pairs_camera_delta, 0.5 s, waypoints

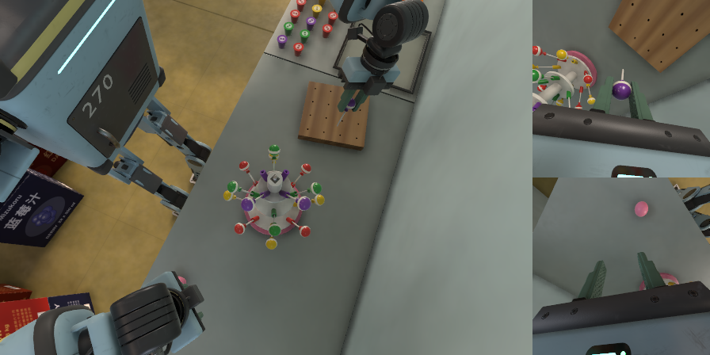R -150 245 553, 0 32 95, -55 -79 26, 50. L 198 -173 682, -19 48 85, 96 -9 26, 25. Base. Camera 1609, -1 -32 -95

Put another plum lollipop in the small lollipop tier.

R: position x=+0 y=+0 z=+0 | L: position x=-91 y=+74 z=-99 rotation rx=-11.6 ry=-11.2 rz=+4.2 grip=-5 | base forward=+0 left=+0 turn_left=+0.0
